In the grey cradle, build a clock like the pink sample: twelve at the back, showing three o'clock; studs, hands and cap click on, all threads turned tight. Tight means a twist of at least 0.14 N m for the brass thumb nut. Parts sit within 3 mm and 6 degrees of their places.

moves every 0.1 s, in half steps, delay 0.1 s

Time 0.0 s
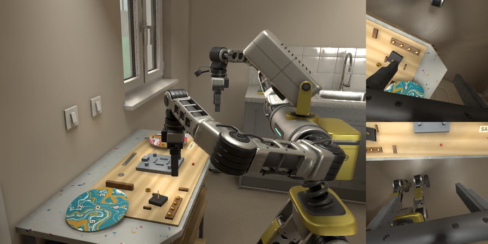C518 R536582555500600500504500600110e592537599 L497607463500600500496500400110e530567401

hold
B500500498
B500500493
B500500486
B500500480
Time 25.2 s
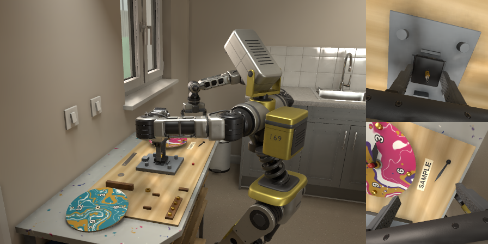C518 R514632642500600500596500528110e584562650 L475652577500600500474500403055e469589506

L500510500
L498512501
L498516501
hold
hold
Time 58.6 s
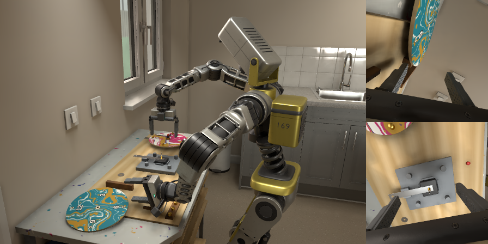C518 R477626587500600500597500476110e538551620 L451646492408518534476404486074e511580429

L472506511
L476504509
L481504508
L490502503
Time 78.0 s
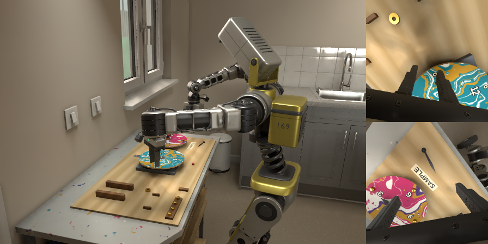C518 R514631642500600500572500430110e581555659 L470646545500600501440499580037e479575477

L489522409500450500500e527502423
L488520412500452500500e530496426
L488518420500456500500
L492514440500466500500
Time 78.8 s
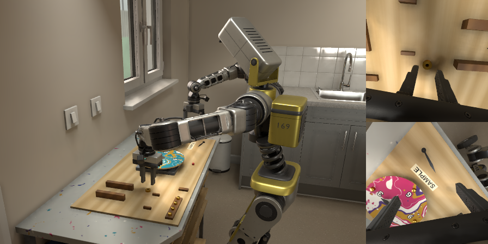C518 R514631642500600500572500430110e581555659 L466652518499600500408499538034e489577452

L500500500
L500502500
L500516500500502500500
L498532501500504500500
L498536499
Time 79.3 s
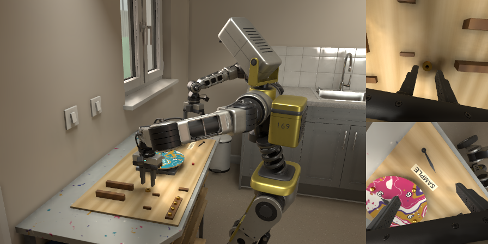C518 R514631642500600500572500430110e581555659 L466655517499600500408500539034e489577452

L500532500500502500500
L500522500
L500516500
hold
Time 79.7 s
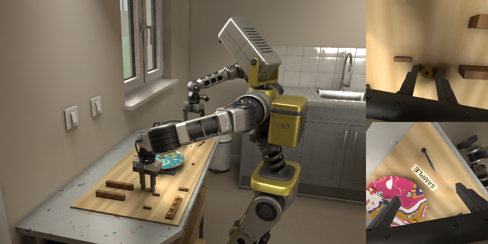C518 R514631642500600500572500431110e581555659 L466661517499600500409500541034e488580454

hold
L500504500500500500466
hold
hold
hold
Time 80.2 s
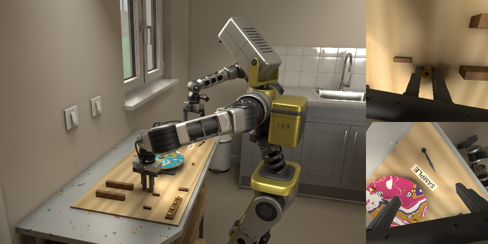C518 R515631642500600500572500431110e581555659 L466661517500600500409500541020e488580454

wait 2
L502484514500492500500
L505466532500482500500
L510458560500462500500
L513460584500442500500e469492564
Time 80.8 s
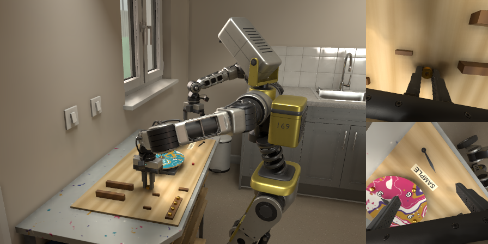C518 R514631642500600500572500430110e581555659 L466658521500600500406500535020e487579456

L513462597500434500500e467488577
L516462600500432500500
L516462600500432500500
L516462600500432500500
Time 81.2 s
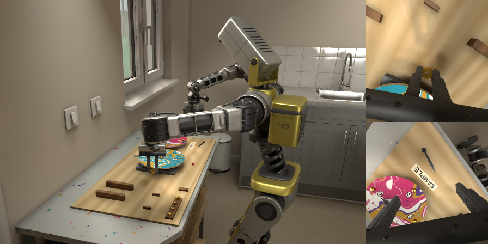C518 R514631642500600500572500430110e581555659 L470649541500600499401500488020e480577472

L516464600500432500500
L515464598500432500500e494488592
L516468593502432499500e500486590
L514476586502436501500e505492580
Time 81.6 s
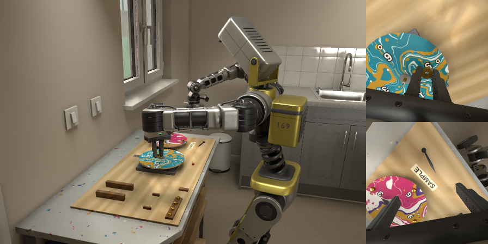C518 R514631642500600500572500431110e581555659 L473641563500600499420500441020e477576492

L510498560501456502500e507500556
L504516534500480500500
L500516515
hold
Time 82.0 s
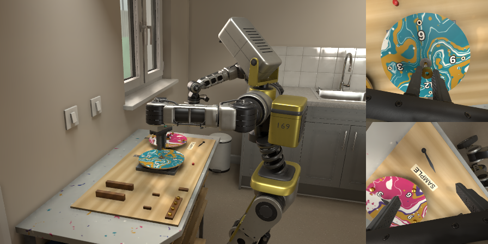C518 R514631642500600500572500430110e581555659 L475640577500600499444499417020e479575506

hold
hold
L500516500
L499530498
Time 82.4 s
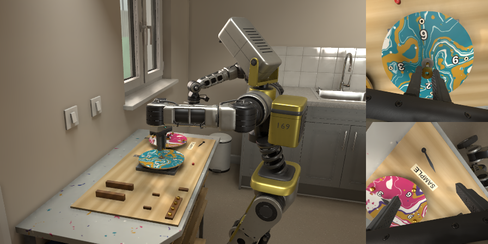C518 R514631642500600500572500431110e581555659 L475641577500600500444500417020e479576506

L499534498
L499528498501498502500
L500520500
L500512500500500500500
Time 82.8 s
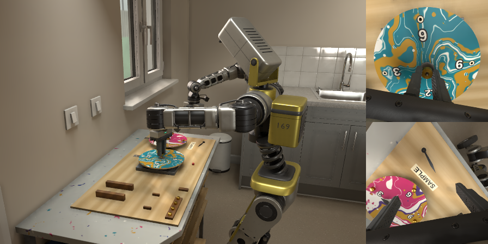C518 R514631642500600500572500430110e581555659 L475647577500600500444500417020e479579506

L502508499
L500508500
hold
L500502500
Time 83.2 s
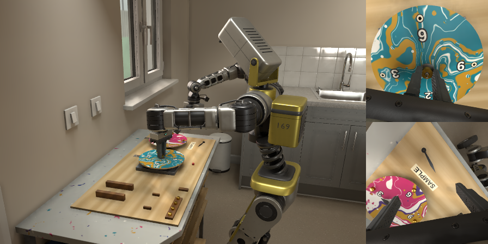C518 R514631642500600500572500430110e581555659 L475649577500600500444500417020e479581506

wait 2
L500502500500534500500
L500502500500572500500
L500502500500594500500e500494500
L500502500500606500500
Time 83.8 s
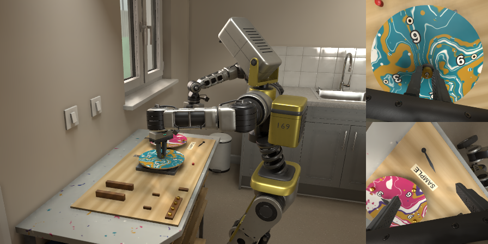C518 R514631642500600500572500430110e581555659 L475649577500600500425500434020e479581506

L500502500500610500500
L500502500500610500500
L500502500500612500500e499492498
L500502500500612500500
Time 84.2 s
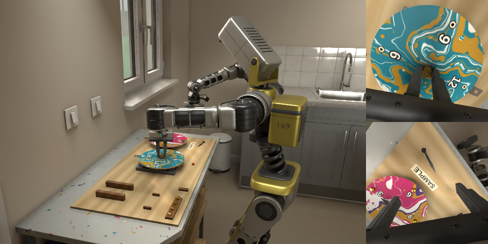C518 R514631642500600500572500430110e581555659 L475649577500600500401500510020e479580506

L500502500500612500500
L500502500500610500500
L500502500500610500500e500498500
L500502500500612500500
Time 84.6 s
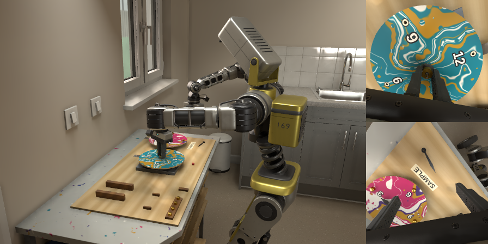C518 R514631642500600500572500431110e581555659 L475649577500600500442500581020e479580506

L498502501500612500500
L498502501500610500500e500496500
L498502501500610500500
L498502501500612500500
